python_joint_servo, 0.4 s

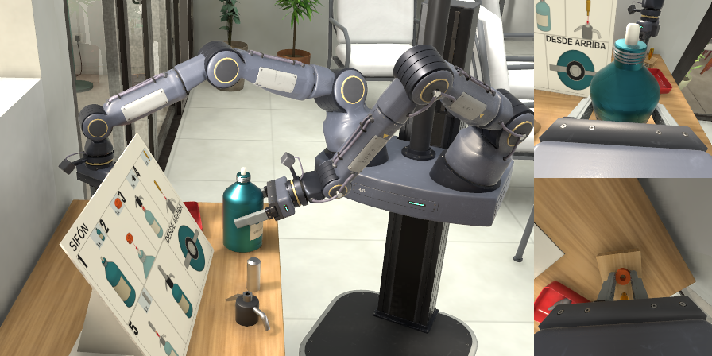R joints 32 62 -20 37 2 69 -35, 537 -597 41, 0 0 -100, -9 -100 0, 26. L joints -33 73 10 100 -12 -42 -23, 442 -274 83, 46 -80 -37, -87 -50 0, 89. Torso joints 480. Base. Camera 1546 359 773, -80 -41 -43, -47 88 3
right.servo_j([0.561, 1.082, -0.348, 0.643, 0.037, 1.210, -0.611])
right.gripper.move(0.026)
left.servo_j([-0.567, 1.278, 0.170, 1.738, -0.208, -0.728, -0.393])
left.gripper.move(0.089)
torso.move(0.480)
base.move(0.000, 0.000, 0.000)

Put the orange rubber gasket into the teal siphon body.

right.servo_j([0.533, 1.007, -0.354, 0.657, 0.027, 1.276, -0.597])
right.gripper.move(0.025)
left.servo_j([-0.568, 1.283, 0.167, 1.737, -0.207, -0.732, -0.396])
left.gripper.move(0.078)
